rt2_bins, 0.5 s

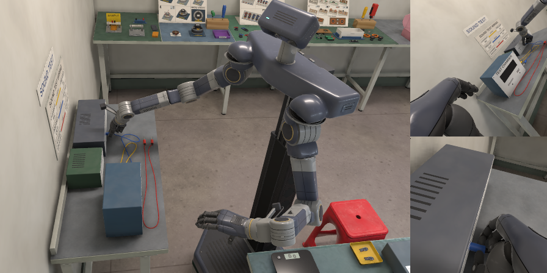R 557 -555 24, 47 6 -88, -34 -91 -24, 1, tips 15 35 105, 19 57 107, 6 45 62, -10 43 56, -22 42 51. L 419 311 256, 27 -34 -90, -56 71 -44, 96, tips 15 12 123, 21 -106 124, 4 -106 125, -13 -107 122, -28 -104 102. Base. Camera 839 897 1198, -39 -68 -62, -89 44 9

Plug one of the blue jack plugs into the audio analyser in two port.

0 121 129 126 128 128 128 255 128 128 128 128 128 128 128 128 128 128 128 128 128 128 128 129 128 128 128 128 128 0 128 128 128 128 128 128 128 128 128 128 128 128 128 128 128 128 128 128
